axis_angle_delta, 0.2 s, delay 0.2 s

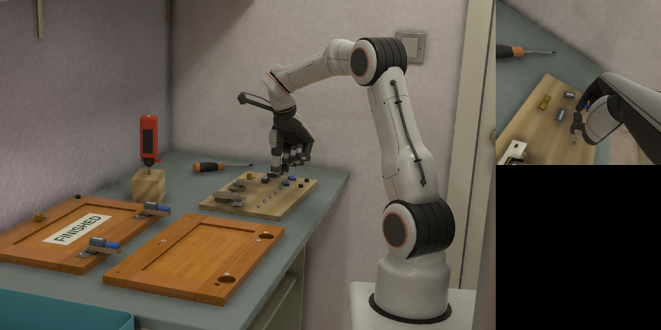R 373 -550 834, 7 19 -98, -34 -92 -21, 0, tips 25 53 155, 26 77 158, 9 62 98, -14 58 86, -31 57 78. Camera 274 1383 1391, 10 -96 -26, -99 -11 3

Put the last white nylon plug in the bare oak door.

position: 0.4 3.9 0.8; rotation: -0.41 -0.16 0.90 3.3; thumb: 0.0 0.3 -0.1; index: 0.0 -0.3 -0.1; middle: 0.0 0.0 0.0; ring: 0.0 0.0 0.0; little: 0.1 0.0 0.0
